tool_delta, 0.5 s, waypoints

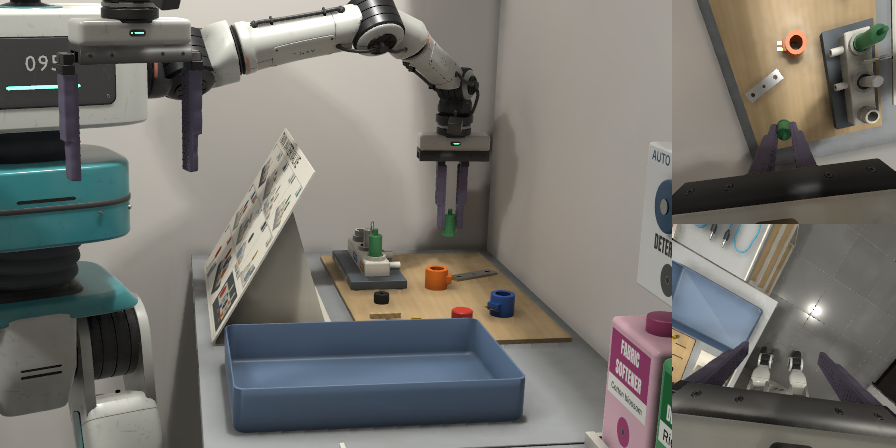R -228 233 1223, 0 100 0, -87 0 -49, 128. L 224 473 1977, 0 100 1, -100 0 -6, 23. Base. Camera 566, 0 24 97, 100 -2 0

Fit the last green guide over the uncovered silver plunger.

R500500500500500500500 L561657454499500549478 B500500500
